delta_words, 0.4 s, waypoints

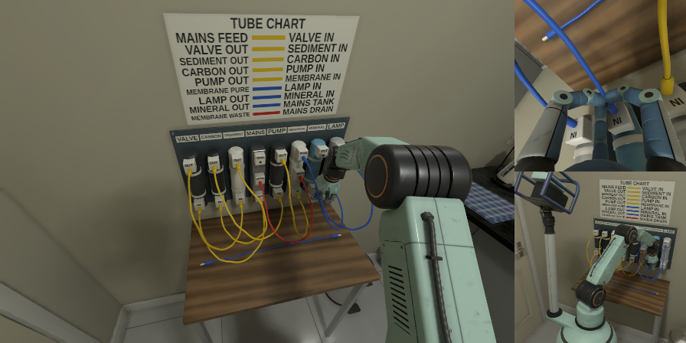R 270 584 602, -4 97 24, -69 -20 70, 0, tips 0 1 132, 10 9 132, -8 5 132. Base. Head -8 36. Camera 1547, 0 59 81, 100 0 0

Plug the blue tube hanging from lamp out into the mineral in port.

R up 1 near 1 open 35t500525471i468478457m530482458 B499500500 E500500
